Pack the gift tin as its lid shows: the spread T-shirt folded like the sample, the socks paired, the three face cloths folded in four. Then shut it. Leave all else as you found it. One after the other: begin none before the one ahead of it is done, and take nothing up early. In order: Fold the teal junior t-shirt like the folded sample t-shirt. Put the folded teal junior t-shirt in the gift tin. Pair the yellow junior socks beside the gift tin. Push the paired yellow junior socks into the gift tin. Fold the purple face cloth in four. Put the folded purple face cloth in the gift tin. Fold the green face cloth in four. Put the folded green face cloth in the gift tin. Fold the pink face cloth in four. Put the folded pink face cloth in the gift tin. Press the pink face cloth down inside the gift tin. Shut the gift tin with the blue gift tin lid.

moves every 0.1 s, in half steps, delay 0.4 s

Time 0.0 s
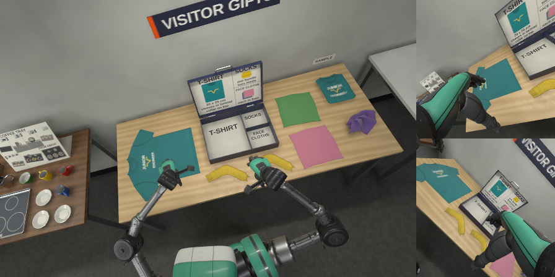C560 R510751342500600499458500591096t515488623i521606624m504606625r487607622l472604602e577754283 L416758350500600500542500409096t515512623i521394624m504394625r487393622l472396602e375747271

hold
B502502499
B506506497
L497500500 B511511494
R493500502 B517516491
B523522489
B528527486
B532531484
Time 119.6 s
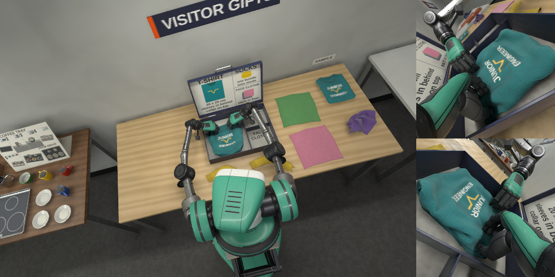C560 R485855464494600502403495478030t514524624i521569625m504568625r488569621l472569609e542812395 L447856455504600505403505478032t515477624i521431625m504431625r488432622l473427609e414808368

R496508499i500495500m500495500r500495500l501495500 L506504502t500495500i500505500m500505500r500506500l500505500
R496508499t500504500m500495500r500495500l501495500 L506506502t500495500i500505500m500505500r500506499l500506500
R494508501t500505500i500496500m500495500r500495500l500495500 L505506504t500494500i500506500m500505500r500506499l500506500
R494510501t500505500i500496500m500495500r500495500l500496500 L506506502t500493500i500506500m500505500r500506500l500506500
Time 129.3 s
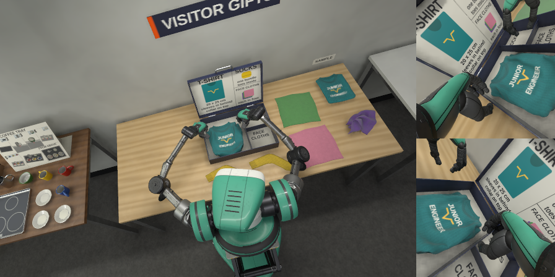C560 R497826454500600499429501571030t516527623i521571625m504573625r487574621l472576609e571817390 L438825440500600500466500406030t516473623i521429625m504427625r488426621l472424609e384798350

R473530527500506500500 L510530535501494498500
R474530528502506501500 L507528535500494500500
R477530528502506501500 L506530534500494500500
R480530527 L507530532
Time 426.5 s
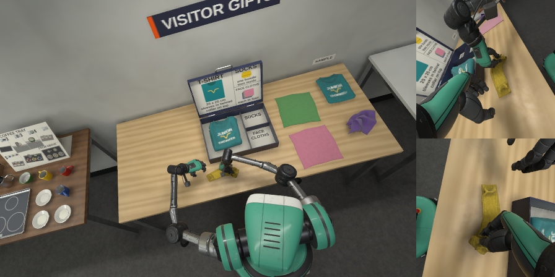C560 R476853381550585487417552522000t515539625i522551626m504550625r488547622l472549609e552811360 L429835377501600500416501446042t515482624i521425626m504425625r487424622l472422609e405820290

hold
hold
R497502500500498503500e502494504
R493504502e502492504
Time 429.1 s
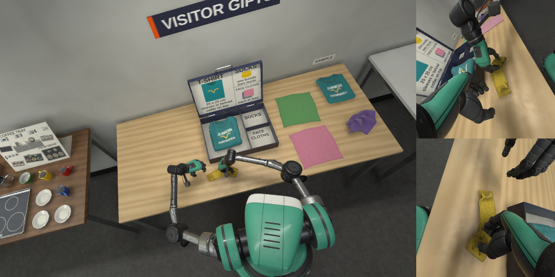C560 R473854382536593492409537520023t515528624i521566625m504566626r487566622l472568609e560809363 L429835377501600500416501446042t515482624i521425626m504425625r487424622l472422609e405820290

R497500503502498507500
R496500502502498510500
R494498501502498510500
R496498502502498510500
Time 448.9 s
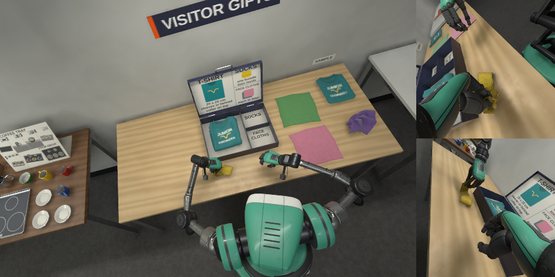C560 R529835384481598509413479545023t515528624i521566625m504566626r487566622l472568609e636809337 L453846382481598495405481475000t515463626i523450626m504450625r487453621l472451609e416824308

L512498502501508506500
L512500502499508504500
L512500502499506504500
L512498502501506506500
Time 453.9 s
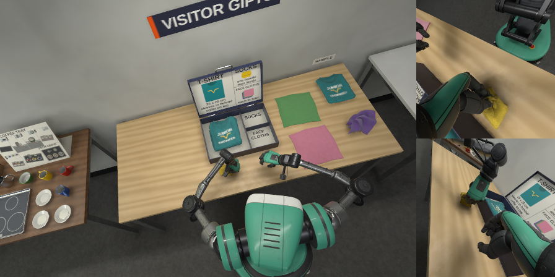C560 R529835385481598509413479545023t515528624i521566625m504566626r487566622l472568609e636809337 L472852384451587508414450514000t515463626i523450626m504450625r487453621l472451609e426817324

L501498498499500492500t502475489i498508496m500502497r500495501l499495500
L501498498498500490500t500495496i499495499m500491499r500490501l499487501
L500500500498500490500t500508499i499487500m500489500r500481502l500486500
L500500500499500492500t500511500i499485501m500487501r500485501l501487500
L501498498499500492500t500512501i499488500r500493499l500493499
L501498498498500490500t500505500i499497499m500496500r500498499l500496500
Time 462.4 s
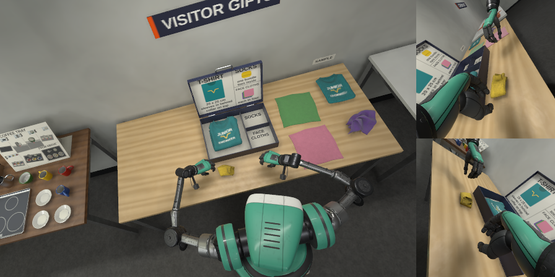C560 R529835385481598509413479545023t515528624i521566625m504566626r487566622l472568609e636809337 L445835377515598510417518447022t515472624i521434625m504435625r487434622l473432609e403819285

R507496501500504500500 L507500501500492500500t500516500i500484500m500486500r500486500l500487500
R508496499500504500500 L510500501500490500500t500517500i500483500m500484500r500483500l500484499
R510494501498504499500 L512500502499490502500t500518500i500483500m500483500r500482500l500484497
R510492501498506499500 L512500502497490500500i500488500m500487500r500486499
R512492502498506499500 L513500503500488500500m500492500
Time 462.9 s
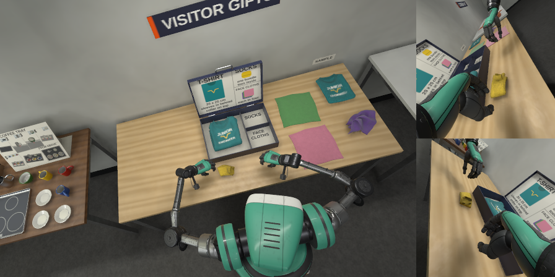C560 R529835385481598509414479546023t515528624i521566625m504566626r487566622l472568609e636808336 L446835378514598510418517445039t515480624i521426625m504426625r487427622l473423610e403818285

R512492502498506499500 L512502502500488500500
R512492502498506499500 L512502502499488502500l500499500
R510494501501506498500 L512500502499488502500
R510494501501506498500 L512500502499488502500
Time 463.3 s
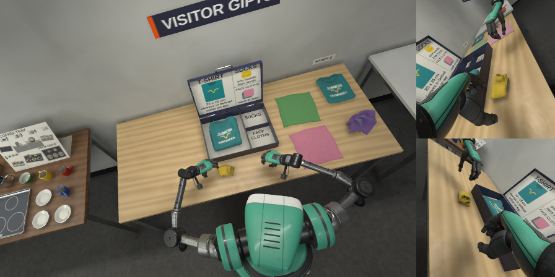C560 R531834385482598509415480549023t515528624i521566625m504566626r487566622l472568609e637807335 L448835378513599510423517439077t515499625i521407625m504407625r487406622l473406607e403818284

R511492499498506499500 L510502503499488502500
R512492502498506499500 L510502503499488502500
R512494502498506499500 L512502502499488502500e497490500
R512494502498506499500 L512502502500488500500e498492499
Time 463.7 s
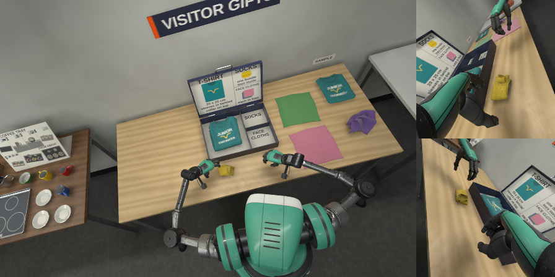C560 R534832385484598510417481553023t515528624i521566625m504566626r487566622l472568609e638806334 L451836379511599510428515432080t515501624i521406625m504406625r487405621l472404607e403818284

R513494500498506499500 L512500502500488500500
R513494500 L512502502497488500500
R510494501500506497500 L510502503499488502500
R509494502500506497500 L510502503499488502500
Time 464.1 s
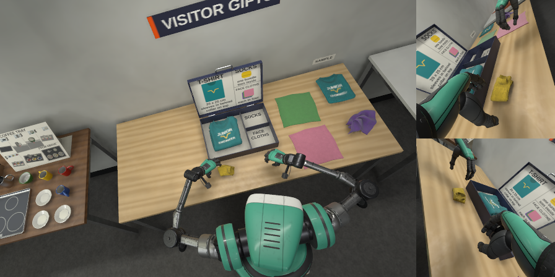C560 R536831386485598509420482557023t515528624i521566625m504566626r487566622l472568609e640804333 L453836379509599510435514426080t515501624i521406625m504406625r487405621l472404607e402817284

R510492501500506500500 L510502503499488502500
R513492500500506500500 L510502503500488500500
R513494500498506499500 L509502502500488500500
R512494502498506499500 L509502502499488502500
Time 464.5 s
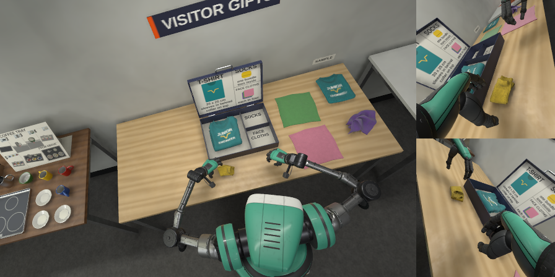C560 R539830386487599510422484560023t515528624i521566625m504566626r487566622l472568609e640803332 L455837380508599510441513420080t515501624i521406625m504406625r487405621l472404607e403817285

R512494502498506499500 L509502502499488502500
R510494501498506499500 L510502501499488502500
R510494501500504497500 L510502501499488502500
R512494502500504497500 L510502503499488502500
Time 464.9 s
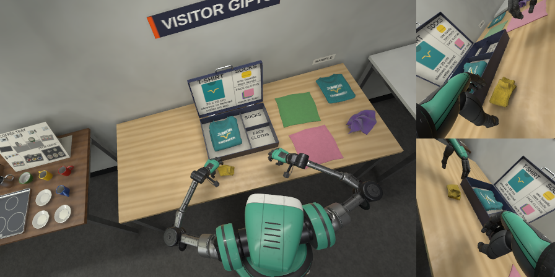C560 R541829386488599509424485564023t515528624i521566625m504566626r487566622l472568609e641802330 L457838381507599510449512415080t515501624i521406625m504406625r487405621l472404607e403818286

R512494502500506500500 L507502504499488502500
R512494502500508500500 L507504504497488500500
R512494502500506500500 L509504502498488499500
R512494502498506499500 L509502502500488500500
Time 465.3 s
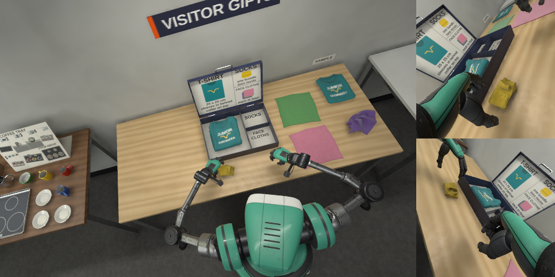C560 R543828386489599509427486566023t515528624i521566625m504566626r487566622l472568609e642801330 L459838381504599509456510411080t515501624i521406625m504406625r487405621l472404607e404819287

R512496502498506499500 L507502501499488502500
R512494502500506500500 L509502502499488502500
R513494500500506500500 L509504502500488500500
R511494499498506499500 L507504504500488500500
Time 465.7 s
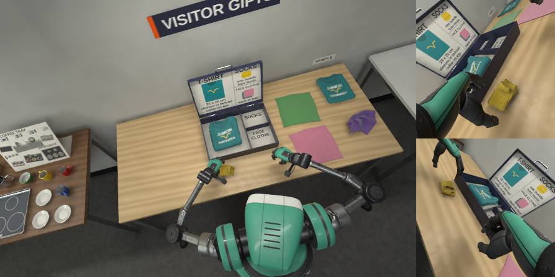C560 R546826387490599510430486570023t515528624i521566625m504566626r487566622l472568609e643799328 L460839382504600508465509407080t515501624i521406625m504406625r487405621l472404607e405820289

R510494501498506499500 L507502504498488499500
R512494502500506500500 L507502504497488500500
R512496502500506500500 L509502502499488502500
R512496502498506499500 L507502501499488502500
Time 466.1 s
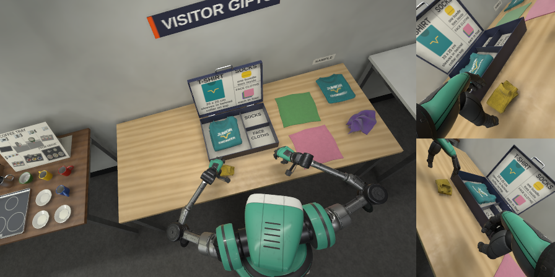C560 R549826387491599509433487573023t515528624i521566625m504566626r487566622l472568609e644798326 L462840382502600508473509404080t515501624i521406625m504406625r487405621l472404607e406821291

R512494502498506499500 L507504504500488500500
R512494502500506500500 L507504504498488499500
R512494502500504500500 L507504504498488499500
R513494500500506500500 L506504502499488502500
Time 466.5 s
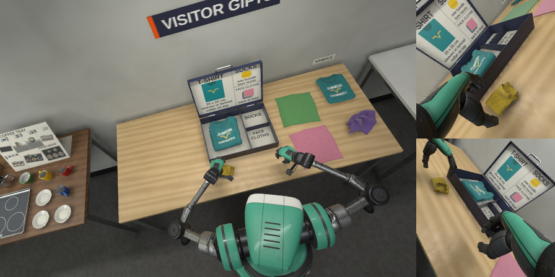C560 R551825388492599509436488576023t515528624i521566625m504566626r487566622l472568609e645797325 L464840383501600507482507402080t515501624i521406625m504406625r487405621l472404607e408823294

R513494500498506499500 L506504502499488502500
R510496501498506499500 L506504502500488500500
R512496502500506500500 L506506505500488500500
R512496502500506500500 L506508502497488500500
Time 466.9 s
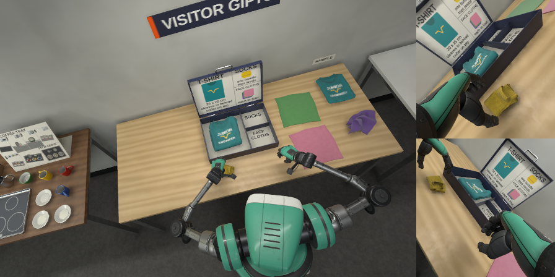C560 R553824388492599509439488579023t515528624i521566625m504566626r487566622l472568609e646796323 L465841384501600506491506401080t515501624i521406625m504406625r487405621l472404607e410824297

R512496502498506499500 L506506502497488500500
R512494502498506499500 L505506504500488500500
R512494502500506500500 L505508504500488500500
R510494501500506500500 L503508503499488502500
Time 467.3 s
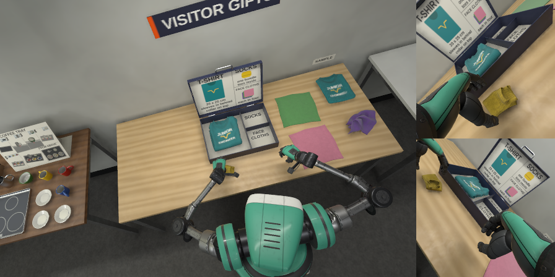C560 R556823389493599509443489581023t515528624i521566625m504566626r487566622l472568609e646795322 L466843385500600506500506400080t515501624i521406625m504406625r487405621l472404607e412826299

R510496501498506499500 L504508501499488502500
R512496502498506499500 L503510503498488499500
R513496503500506500500 L503512503498490499500
R513494500500506500500 L503518503
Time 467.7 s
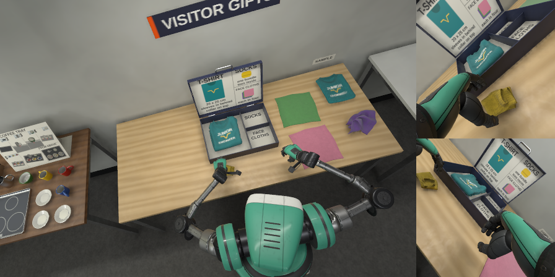C560 R558822389494599508447489584023t515528624i521566625m504566626r487566622l472568609e647794321 L467844385500600505509505401080t515501624i521406625m504406625r487405621l472404607e414827301

R511494499 L502524501
R510496501498504499500 L502526501
R509498502498504499500 L500524503e497502495
R506498502500504500500 L500520503
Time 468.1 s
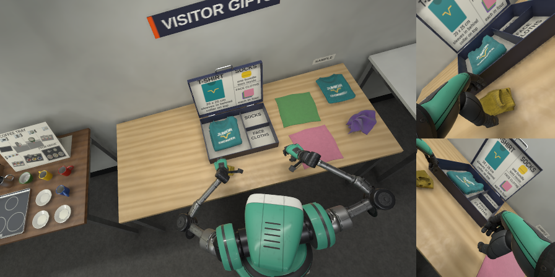C560 R561821389494600508451490586023t515528624i521566625m504566626r487566622l472568609e647793320 L468847386500600504517504401080t515501624i521406625m504406625r487405621l472404607e415829303

R504498501 L500514500
hold
hold
L500500500
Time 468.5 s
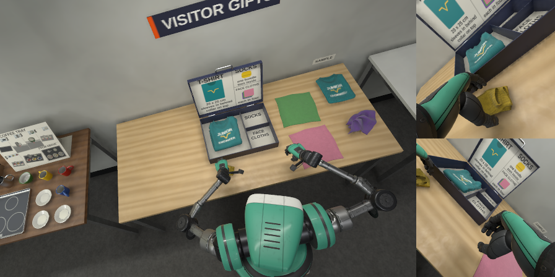C560 R563820390495600507453491588023t515528624i521566625m504566626r487566622l472568609e647792319 L468852386499600504516504401080t515501624i521406625m504406625r487405621l472404607e415830301

hold
hold
L500504500
L500510500
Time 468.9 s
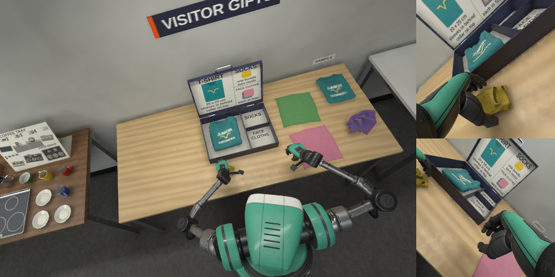C560 R563820390495600508454491588023t515528624i521566625m504566626r487566622l472568609e648792318 L468854386499600504516504401080t515501624i521406625m504406625r487405621l472404607e415830301

L500512500
L500512500
L500512500
L500512500
hold
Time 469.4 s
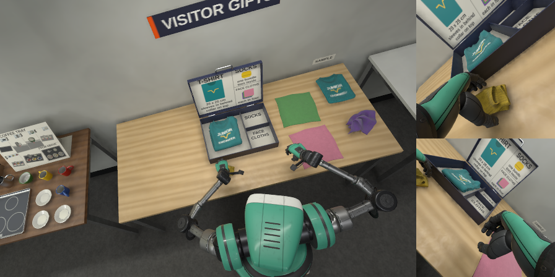C560 R563820390495600508454491588023t515528624i521566625m504566626r487566622l472568609e648792318 L468855386500600504516504401080t515501624i521406625m504406625r487405621l472404607e415831301

hold
hold
L501500498t500495500i500506500m500505500r500507500l500503501
Lt500489500i500511500m500511500r500512500l500509502
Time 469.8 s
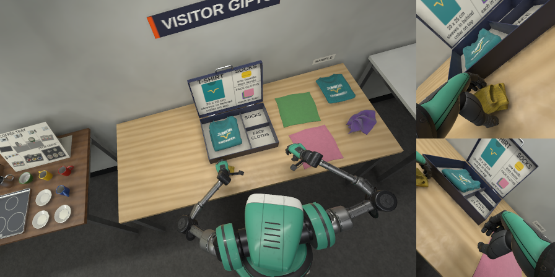C560 R563820390495600508454491588023t515528624i521566625m504566626r487566622l472568609e648792318 L468858386499600504516504401080t515501624i521406625m504406625r487405621l472404607e415831300

Lt500488500i500512500m500512500r500513500
Lt500489500i500512500m500512500r500513500l500511501
Lt500490500i500512500m500512500r500512500l500512500
Lt500490500i500512500m500512500r500512500l500513500
Lt500491500i500510500m500511500r500506500l500511500
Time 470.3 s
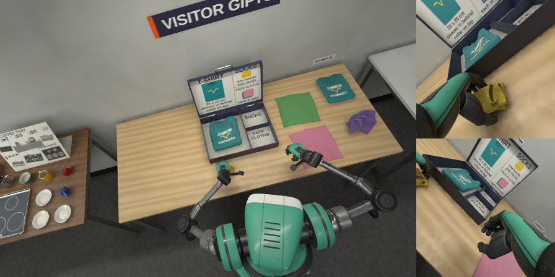C560 R563820390495600508454491588023t515528624i521566625m504566626r487566622l472568609e648792318 L468858386499600504516504401061t515491625i521416625m504415625r487416621l473412609e415831300

Lt500490500i500505500m500505500r500504500l500506500
Lt500497499i500503499m500502499r500506500l500506500
Lt501485496i500510498m500506498r500508500l500507500
Lt502475492i500516496m500509498r500508500l500507500
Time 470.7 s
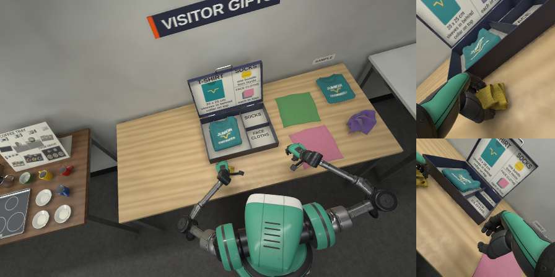C560 R563820390495600508454491588023t515528624i521566625m504566626r487566622l472568609e648792318 L468858386499600504516504401034t515480625i521430625m504430626r487430621l472427609e415831300

Lt502476492i500514496m500508498
Lt501487496i500508498m500506499r500504500l500504500
Lt500495499i500506499m500504500r500504500l500504500
Lt500499500i500504499m500502500
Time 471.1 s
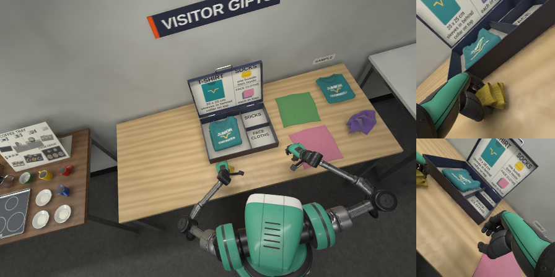C560 R563820390495600508454491588023t515528624i521566625m504566626r487566622l472568609e648792318 L468858386499600504516504401011t516464621i521441624m504437624r487437621l472436609e415831300

Lt500501501i500504500m500502500r500504500l500503500
Lt499502501i500503500
Lt499502501i500502500m500501500l500502500
L500500497t499501501r501502500l500502500
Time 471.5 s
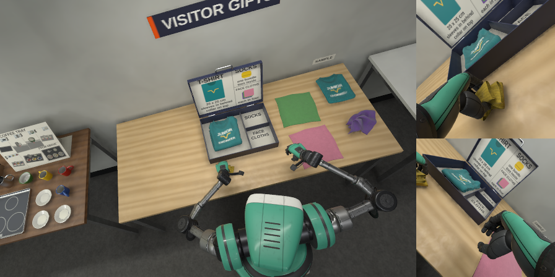C560 R563820390495600508454491588023t515528624i521566625m504566626r487566622l472568609e648792318 L468858386499600504516504401008t516463622i521441624m504440624r487442622l472441609e415831300

Lt499501501
Lt500501500r500502500
Li500501500m500501500l500501500
Lm500501501
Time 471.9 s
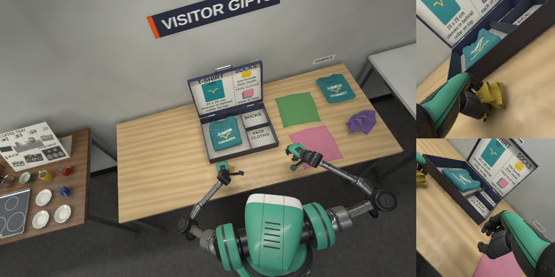C560 R563820390495600508454491588023t515528624i521566625m504566626r487566622l472568609e648792318 L468858386499600504516504401011t516467623i521442625m504440625r487445622l472443609e415831300

hold
Lt499500500
hold
hold
L501498498
hold
Lr500501500
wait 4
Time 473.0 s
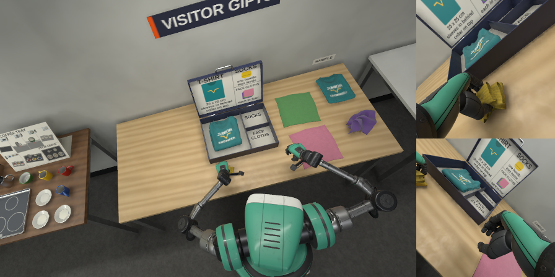C560 R563820390495600508454491588023t515528624i521566625m504566626r487566622l472568609e648792318 L468858386499600504516504401012t515469624i521443625m504441626r487447622l472445609e415831300

L498496499
L498492499
L500488497
L501486498
L501482498
L501480498
L500478497
L500478497
